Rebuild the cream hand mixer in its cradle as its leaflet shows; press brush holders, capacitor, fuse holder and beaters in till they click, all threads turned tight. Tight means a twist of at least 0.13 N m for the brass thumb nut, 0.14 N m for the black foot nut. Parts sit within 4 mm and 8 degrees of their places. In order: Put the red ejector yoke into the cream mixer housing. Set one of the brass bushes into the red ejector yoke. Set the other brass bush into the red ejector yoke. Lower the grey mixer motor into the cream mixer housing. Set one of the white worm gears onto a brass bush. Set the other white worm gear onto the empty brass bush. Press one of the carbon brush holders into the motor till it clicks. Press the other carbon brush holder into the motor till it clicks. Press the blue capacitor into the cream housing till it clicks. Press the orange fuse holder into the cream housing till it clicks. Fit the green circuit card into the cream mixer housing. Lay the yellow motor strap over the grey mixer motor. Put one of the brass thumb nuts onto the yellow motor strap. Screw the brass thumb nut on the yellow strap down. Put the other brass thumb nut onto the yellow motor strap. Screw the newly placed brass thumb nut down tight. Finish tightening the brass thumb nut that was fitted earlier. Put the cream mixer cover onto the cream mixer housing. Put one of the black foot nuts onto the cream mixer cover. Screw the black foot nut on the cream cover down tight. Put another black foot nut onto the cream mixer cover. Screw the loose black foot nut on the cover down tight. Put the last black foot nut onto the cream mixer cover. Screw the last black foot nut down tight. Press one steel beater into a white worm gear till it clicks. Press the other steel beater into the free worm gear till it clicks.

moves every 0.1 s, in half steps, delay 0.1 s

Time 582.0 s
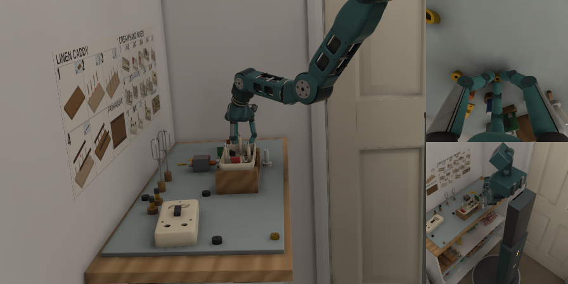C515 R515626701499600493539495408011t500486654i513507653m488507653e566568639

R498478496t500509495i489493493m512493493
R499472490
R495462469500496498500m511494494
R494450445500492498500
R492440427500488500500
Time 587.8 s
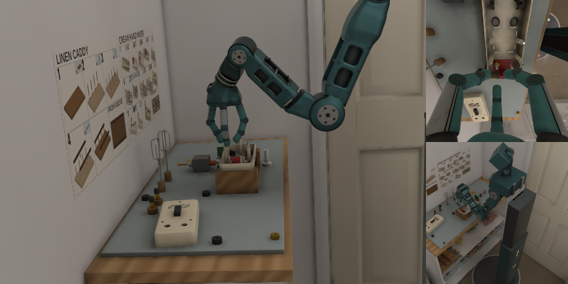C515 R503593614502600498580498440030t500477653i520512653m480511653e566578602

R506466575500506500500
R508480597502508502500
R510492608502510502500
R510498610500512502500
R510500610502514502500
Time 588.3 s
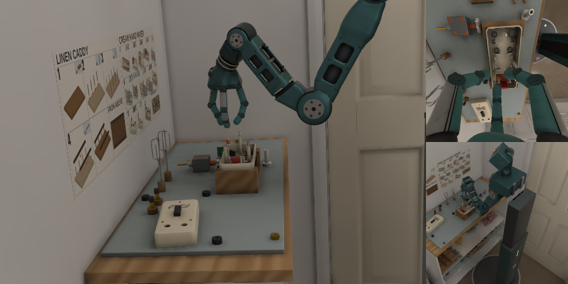C515 R505586634501600499576498435031t500476653i521512653m479512653e562576611

R508500608502516502500
R508500608502516502500
R510504608502516502500
R510508608502516502500
R508514608502516504500
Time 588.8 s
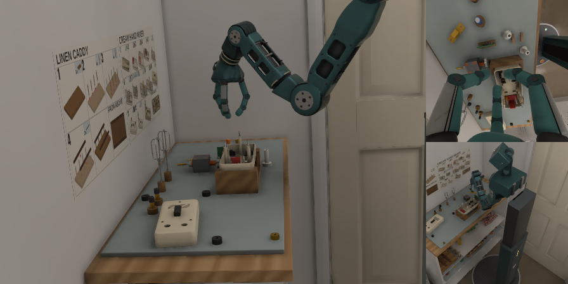C515 R507587663499600499566500425031t500476653i521512653m479512653e561572624

R509520606504516504500
R509528604504516504500
R509532602502516504500
R509536602502516504500
R509536604502514502500
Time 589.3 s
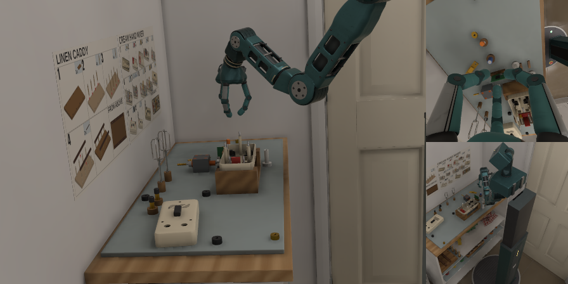C515 R509593692496600499554501416031t500476653i521512653m479512653e562567637

R509536604502514502500
R507534603502514504500
R507536603504512504500
R507534599504510502500
R505528581502506502500
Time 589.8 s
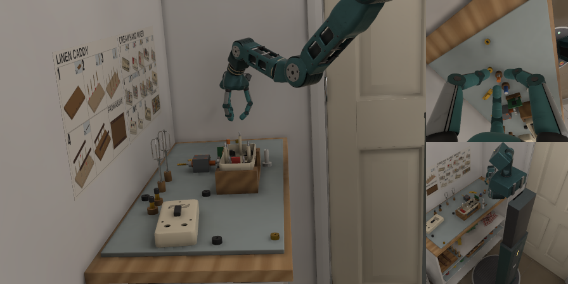C515 R512602720494600500543502410031t500476653i521512653m479512653e562556652

R502520559502504502500
R501510528
R499502508
hold
hold
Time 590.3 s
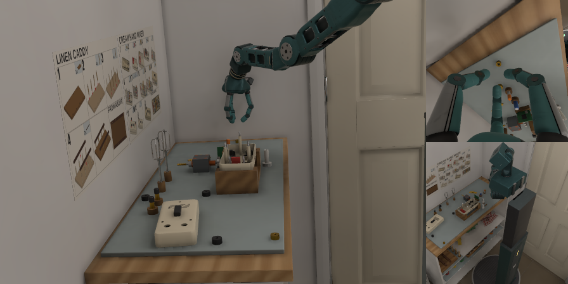C515 R513607733493600500539503408031t500476653i521512653m479512653e560544662

hold
R498500500
hold
R498500500
hold
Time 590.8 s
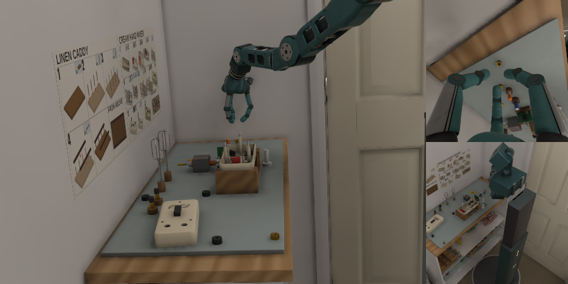C515 R513607733493600501539503408031t500476653i521512653m479512653e560544662

hold
hold
R500504500
R500516500e500518498
R500534498e500538498
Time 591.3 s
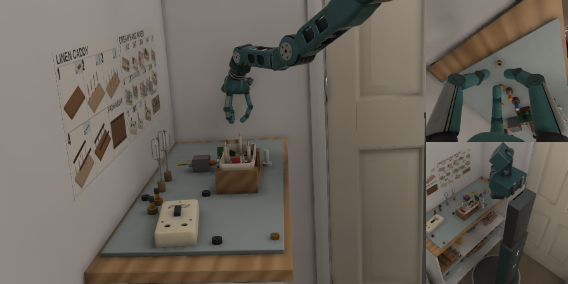C515 R512608733493600501539504408031t500476653i521512653m479512653e559544662

R500548498e500544500
R498550500e498538502
R498546500e498538502
R500538500e500542500
R500522500e500542498
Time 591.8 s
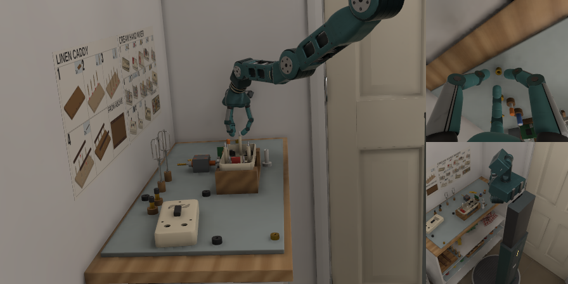C515 R512620733493600501539503408031t500476653i521512653m479512653e559554662

R500508500
R500500500
hold
hold
hold
R502516498t500506500i495497500m505497500
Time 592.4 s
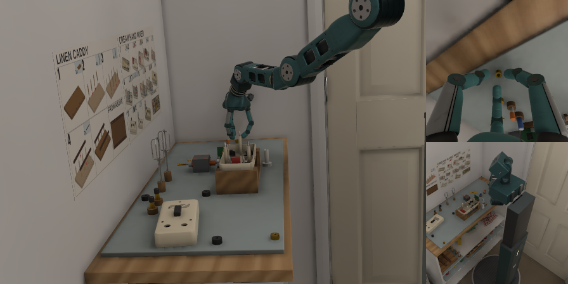C515 R512622733493600501539504408031t500476653i521512653m479512653e559559662

R502528496
R502524496t500506500
R502512500t500506500i495497500m505497500
Rt500506500i495497500m505497500
Rt500506500m505497500
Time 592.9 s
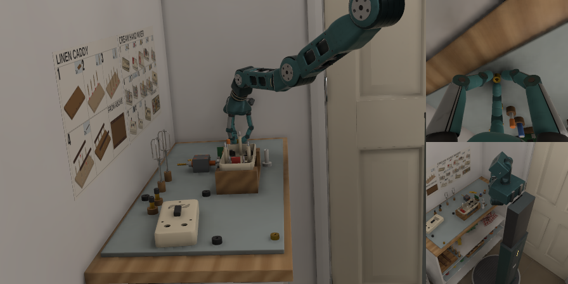C515 R513626733493600501539503408019t500483653i516509653m484509653e560559662

Rt500506500i495497500m505497500
Rt500501499i498499499m502499499
Rt500504498i494497497m506497497
Rt500507496i490494494m510494494
Rt500510495i487493493m512493493
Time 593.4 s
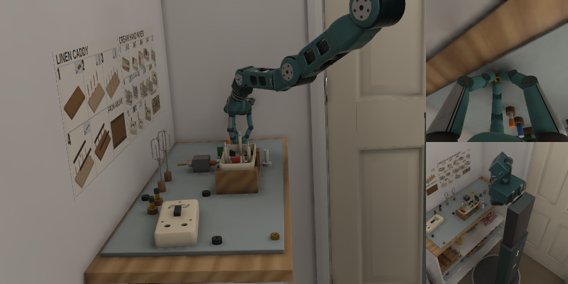C515 R513626733493600501539503408012t500487653i514508653m488507653e560559662

R498502500
R498496500
R498488498t500508496
hold
hold
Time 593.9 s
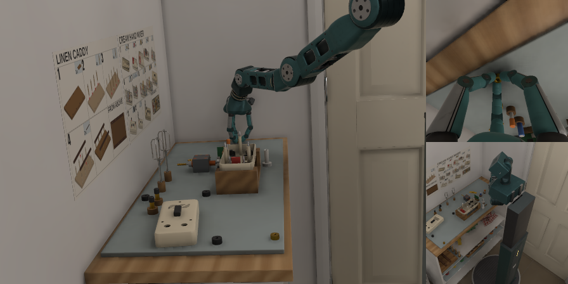C515 R513625733493600501539504408009t500488652i513507652m489506652e560560661

R500498500
hold
hold
R500492500e500492500
R500478500e500478500
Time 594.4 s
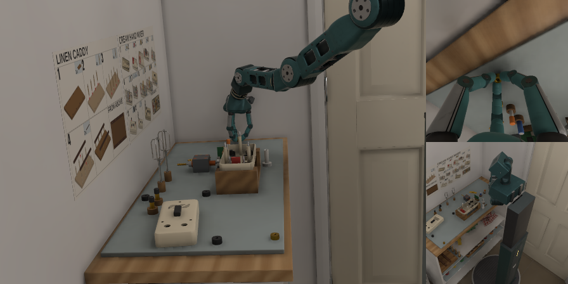C515 R513624733493600501539503408009t500488652i513507652m489506652e560560661

R500464500e500466500
R502452500e500462498
R502450498e500462498
R500454498e500460498
R500458500e500458500
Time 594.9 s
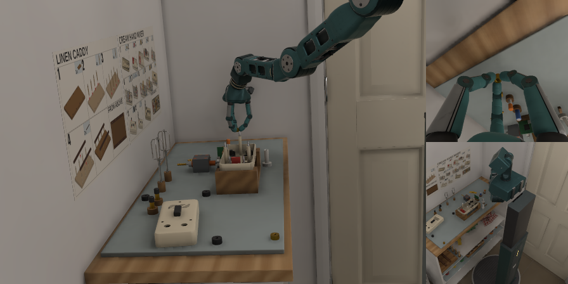C515 R513614733493600501539504408009t500488652i513507652m489506652e560552661

R500460500e500458500
R500462500e500458500
R500460500e500460500
R500462500e500460500
R500460500e500460500
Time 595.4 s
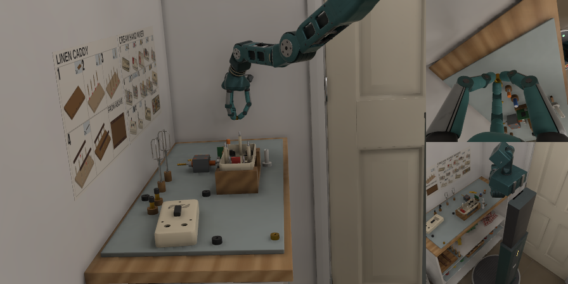C515 R513603733493600501539503408009t500488652i513507652m489506652e560540661

R500460500e500460500
R500468500e500460500
R500482498e498468500
hold
hold
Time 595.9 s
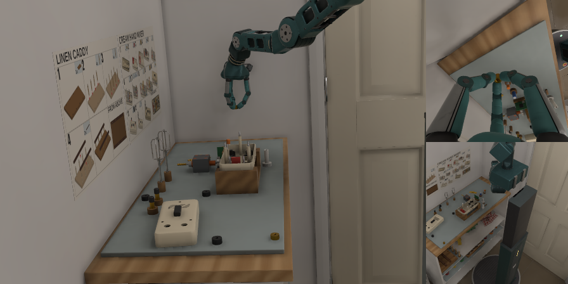C515 R513595733493600501539504408009t500488652i513507652m489506652e560530661

hold
hold
R500500496
R499498474500498500500
R500494446500496500500
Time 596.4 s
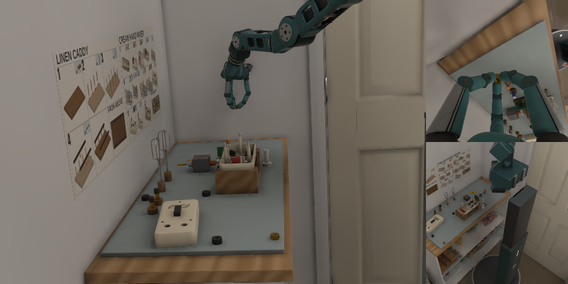C515 R513595733493600501539504408009t500488652i513507652m489506652e560530661

R499490417500494498500
R499490397500490498500
R500490389500488498500
R500490391498488498500
R499490393498486498500
